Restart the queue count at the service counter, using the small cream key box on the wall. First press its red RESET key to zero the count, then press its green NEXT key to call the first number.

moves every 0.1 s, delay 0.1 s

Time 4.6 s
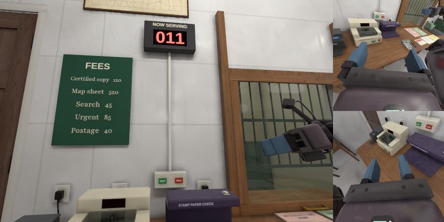C490 R562511351417531546551509585041e643529261 L431519262546507589589497454094e381543144 E449490

R470517541494508489500e487462545
R471517543495510490486e484465547
R471517542496511491500e480467547
R472516542496512492487e477471548
R473517543496513493500e477483552
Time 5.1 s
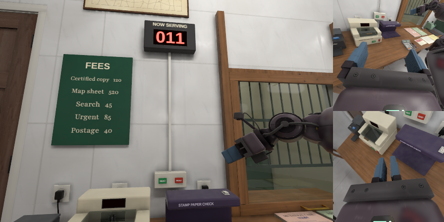C490 R546520373433551554565506576013e635508285 L431519262546507589589497454094e381543144 E449490

R473518543496513494500e478498557
R475518543496514495500e477507558
R476518544497515496500e474514558
R476518545498515496500e473522557
R477519545498515497500e470528555
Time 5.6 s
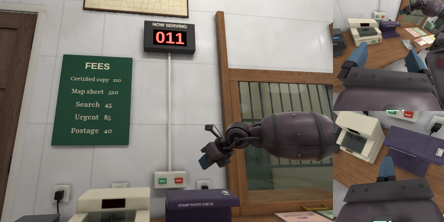C490 R532530396452562563581504558000e623507314 L431519262546507589589497454094e381543144 E449490

R479520545498515497500e468530551
R480520545499515498500e465529546
R482520546500515498500e464526540
R485522546500515498500e462521535
R488522545500515499500e463512528
